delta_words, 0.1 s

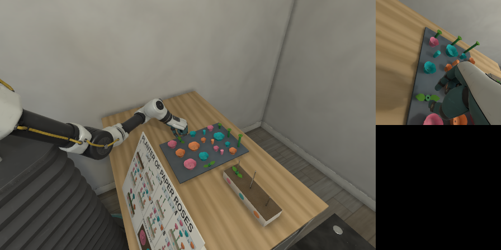R -70 640 700, 0 100 0, 99 0 14, 12, tips 15 28 125, 15 65 126, 6 44 74, -10 41 66, -21 39 59. Base. Camera 697, -3 63 77, 100 5 0

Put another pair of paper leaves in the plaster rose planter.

R right 1 down 5t500500500i500499500m500500499r500500500l500500500 B500500500
